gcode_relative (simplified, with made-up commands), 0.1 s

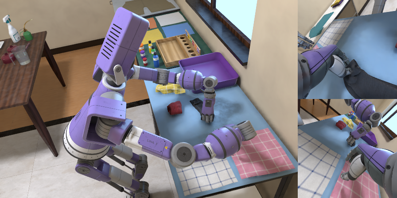R 585 -109 854, 0 0 -100, -17 99 0, 48, tips 15 15 124, 21 78 126, 4 79 125, -12 79 122. L 534 139 780, 8 13 -99, 33 93 15, 10, tips 15 -37 122, 21 -61 124, 4 -62 124, -13 -61 122. Base. Camera 302 -881 1876, -6 75 -66, 99 -3 -13

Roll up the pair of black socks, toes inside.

T1 G91 G1 X0.0 Y0.0 Z0.0 A0.0 B0.0 C0.0 S48.3
T2 G91 G1 X-0.3 Y1.5 Z0.2 A0.0 B0.0 C0.0 S3.7
